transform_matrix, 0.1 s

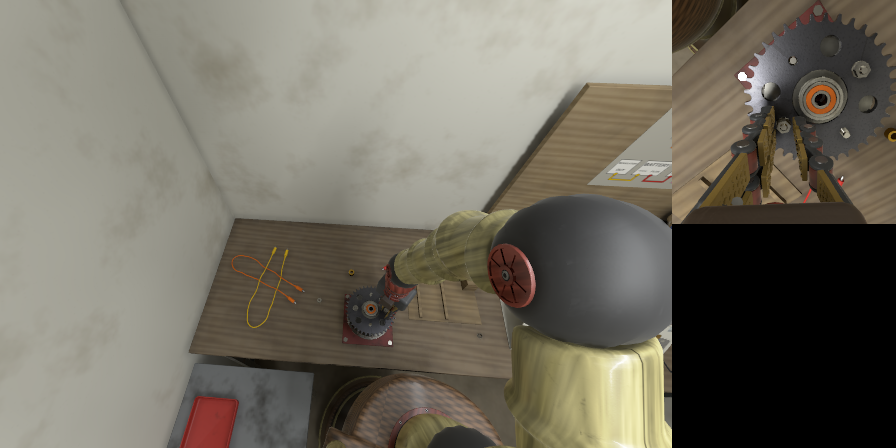R 342 160 136, -1 0 -100, 35 94 -1, 19. Base. Camera 42 218 976, 53 20 -82, 35 -94 0
matrix: -0.937 0.350 -0.006 0.342 0.350 0.937 -0.003 0.160 0.004 -0.005 -1.000 0.136; gripper: 0.019
base: 0.000 0.000 0.000

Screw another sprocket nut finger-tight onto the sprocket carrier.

matrix: -0.997 -0.070 -0.009 0.342 -0.070 0.998 0.001 0.161 0.009 0.001 -1.000 0.137; gripper: 0.000
